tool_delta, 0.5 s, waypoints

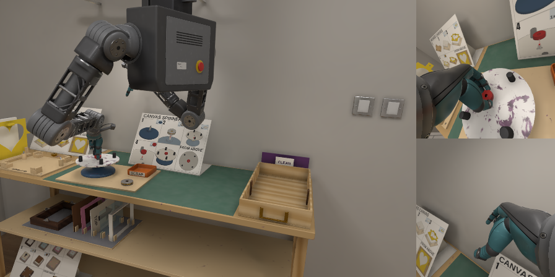R -422 144 1643, -46 85 25, 6 -25 97, 48, tips 15 3 124, 15 90 125, 6 44 74, -10 40 66. L -513 434 1378, 0 100 0, 37 0 -93, 23, tips 15 -28 124, 24 -65 125, 6 -67 126, -10 -43 55. Base. Camera 533, 1 23 97, 100 -5 0

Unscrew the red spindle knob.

R500500500500500500500t500500501i501500500m500500500r500500500 L499499500501500373486t503488497i499506499m500507497r500500500 B500500500
